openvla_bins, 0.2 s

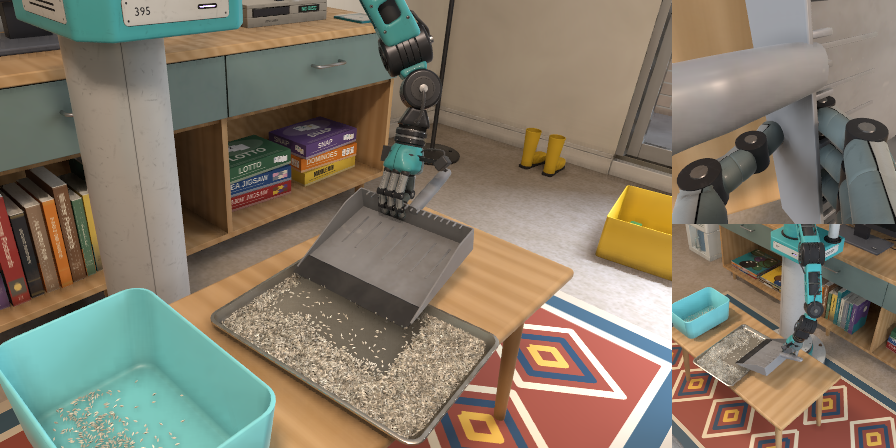R 116 -28 1054, -18 97 17, -63 2 -78, 0, tips 0 -7 121, 19 6 123, 0 6 123, -19 6 123. Camera 578, 4 -87 -48

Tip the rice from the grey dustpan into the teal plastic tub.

128 128 129 127 128 129 0 128 128 128 128 128 128 128 128 128 128 128 128
